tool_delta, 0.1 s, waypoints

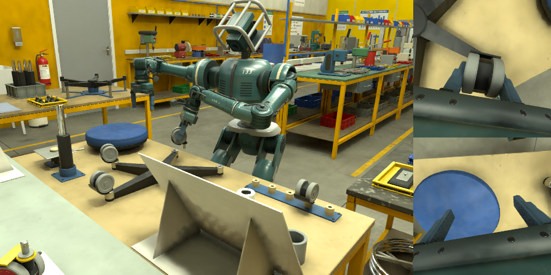R -315 347 1596, 0 100 0, 83 0 -55, 110. L -120 430 1381, -40 91 -6, -14 1 99, 53. Base. Camera 556, 0 30 95, 100 -1 0

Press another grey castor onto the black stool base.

R500500500 L508510502499501502490 B500500500
